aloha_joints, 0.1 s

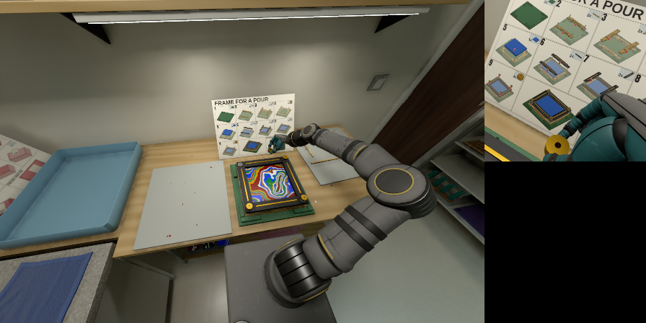R joints 77 47 69 101 -7 33 -14, 532 -67 121, -3 50 -87, 100 6 -1, 9, tips 13 24 104, 13 54 105, 5 38 52. Torso joints 584. Base. Head -9 49. Camera 17 146 654, 65 -10 -75, -15 -99 0
[1.343, 0.821, 1.212, 1.756, -0.115, 0.576, -0.250, 0.11, 0.013, 0.024, 0.104, 0.013, 0.054, 0.105, 0.005, 0.038, 0.052, 0.584, 0.000, 0.000, 0.000, -0.150, 0.850]

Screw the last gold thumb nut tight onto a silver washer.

[1.156, 0.996, 1.239, 1.520, -0.179, 0.894, -0.462, 0.00, 0.014, 0.035, 0.101, 0.014, 0.044, 0.102, 0.005, 0.038, 0.052, 0.584, 0.000, 0.000, 0.000, -0.149, 0.848]
